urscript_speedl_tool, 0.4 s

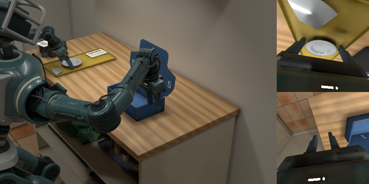R 58 794 1297, 13 99 10, -60 0 80, 37. L -391 945 1972, 33 92 24, -59 0 81, 110. Base. Camera 964, 0 50 87, 100 0 0

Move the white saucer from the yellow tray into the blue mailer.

speedl(in_tool([0.000, 0.000, 0.000, 0.00, 0.00, 0.00]), a=5) # right
rq_move(170) # right
speedl(in_tool([-0.044, 0.000, 0.014, 0.00, 0.00, 0.00]), a=5) # left
rq_move(0) # left
set_base([0.000, 0.000, 0.000])
